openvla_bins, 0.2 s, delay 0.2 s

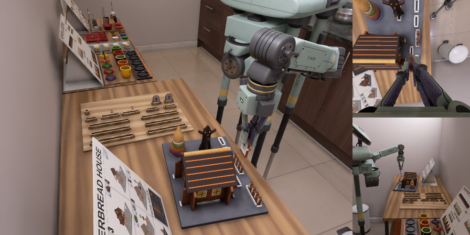R 191 52 656, -3 81 59, 98 -10 18, 7. Base. Camera 618, 3 -81 -59

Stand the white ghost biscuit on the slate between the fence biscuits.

127 148 142 128 128 128 17 128 128 128
